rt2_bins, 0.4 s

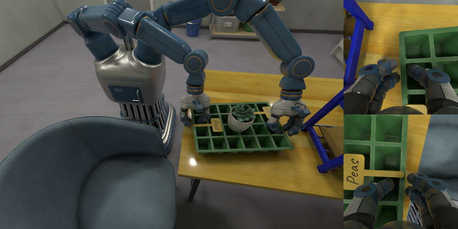R 404 388 803, 37 7 -93, 17 -98 0, 21, tips 0 -24 116, 15 20 117, -16 20 117. L 401 715 802, 51 13 -85, 17 -98 -5, 15, tips 0 24 114, 14 -15 117, -16 -12 115. Camera 768 371 1292, -61 -12 -78, -15 99 -3

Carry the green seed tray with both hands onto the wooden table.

0 135 115 168 128 128 128 168 128 120 128 128 138 128 128 138 128 124 126 167 128 128 128 166 128 137 129 129 114 128 128 112 129
